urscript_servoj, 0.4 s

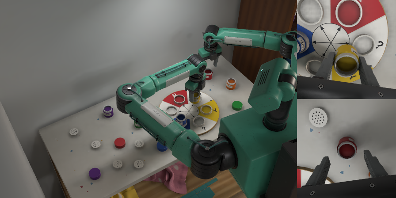R joints 93 22 -98 70 -85 84 -132, 717 -124 81, 1 0 -100, 0 -100 0, 68. L joints 93 24 -96 102 92 -84 108, 550 41 87, 0 -1 -100, 51 -86 1, 47. Torso joints 570. Base. Camera -598 686 1465, 65 -23 -73, -38 -92 -4
servoj([1.6270, 0.3879, -1.7167, 1.2270, -1.4855, 1.4619, -2.3105]) # right
rq_move(97) # right
servoj([1.6280, 0.4271, -1.6714, 1.7761, 1.6009, -1.4743, 1.8775]) # left
rq_move(146) # left
set_torso([0.570])
set_base([0.000, 0.000, 0.0000])

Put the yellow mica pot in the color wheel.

servoj([1.6131, 0.3871, -1.7060, 1.2242, -1.4992, 1.4631, -2.3106]) # right
servoj([1.6150, 0.3545, -1.6659, 1.8644, 1.5855, -1.4706, 2.0385]) # left
rq_move(170) # left
set_torso([0.574])
set_base([0.000, 0.000, 0.0003])
